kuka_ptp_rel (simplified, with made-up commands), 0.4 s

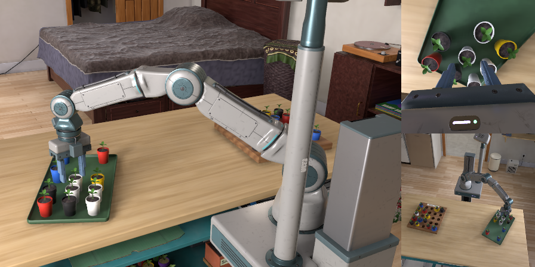R joints -51 53 2 58 -1 69 36, 472 524 99, -1 0 -100, 28 -96 0, 52. Torso joints 504. Base. Camera -780 771 779, 81 -44 -40, -46 -89 3

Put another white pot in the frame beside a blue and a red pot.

PTP_REL {A1 -0.05, A2 3.09, A3 -0.04, A4 1.79, A5 -0.10, A6 -4.92, A7 0.09}
